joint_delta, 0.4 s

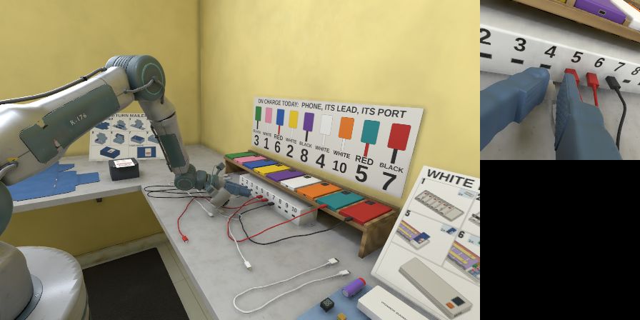R joints -57 59 96 -116 58 -29, 570 495 43, 94 7 -33, 10 -99 9, 13. Torso joints 143. Base. Camera 357 -332 426, 20 94 -28, 98 -20 4

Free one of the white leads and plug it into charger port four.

R507504498481493507494 B500500500
